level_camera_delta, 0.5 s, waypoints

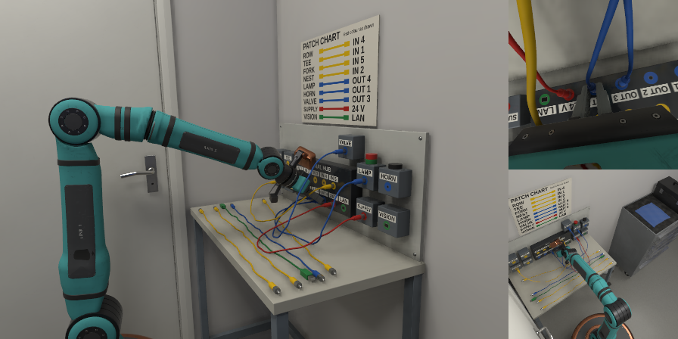R 202 314 1147, 72 62 30, -39 0 92, 12. Camera 406, -1 18 98, 100 3 0

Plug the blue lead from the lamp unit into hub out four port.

R508500503500500499488
